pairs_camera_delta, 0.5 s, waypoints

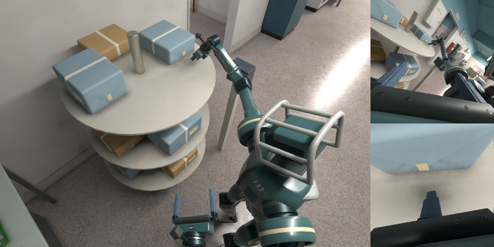R 51 -418 1361, -51 19 84, 56 -67 49, 0. L 31 240 709, 4 -76 65, 92 -24 -33, 110. Camera 1266, 0 -60 -80

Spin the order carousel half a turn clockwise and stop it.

R: position x=+10 y=+43 z=-4 rotation rx=+0.2 ry=+3.2 rz=+2.9 | L: position x=+0 y=+0 z=+0
